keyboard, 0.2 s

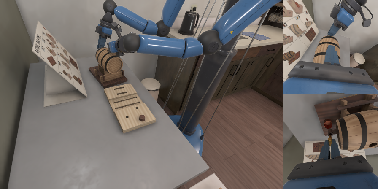R -221 353 864, -28 94 -19, 59 1 -81, 10. L -140 310 759, -53 43 73, 81 0 59, 0. Base. Camera 515, 6 63 78, 100 -9 0

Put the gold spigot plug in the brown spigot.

R> d1 f5 s1 x10 L> f4 s1
